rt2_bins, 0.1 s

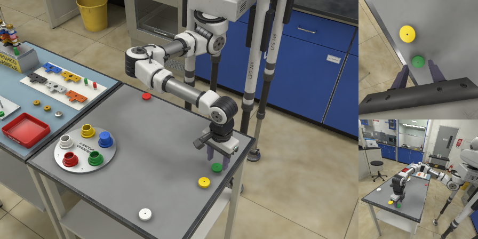R 660 269 42, 1 0 -100, -19 -98 0, 50. Base. Camera 1393 579 972, -62 -39 -69, -53 85 0

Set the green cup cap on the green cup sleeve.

0 128 128 122 128 128 128 139 128 128 128
